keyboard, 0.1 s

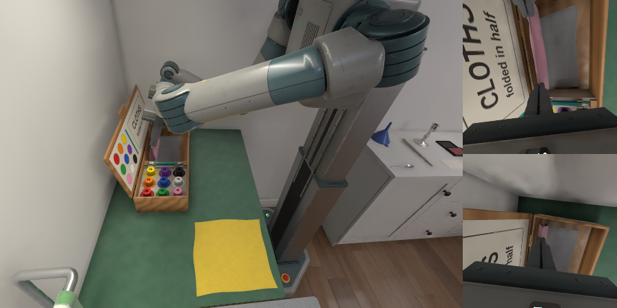R -285 640 949, -27 96 -4, 95 27 12, 2. L -262 639 776, -27 96 -3, 95 28 13, 2. Camera 1546, 8 65 76, 99 -12 0

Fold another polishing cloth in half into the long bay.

R> d5 f4 w1 L> d5 f3
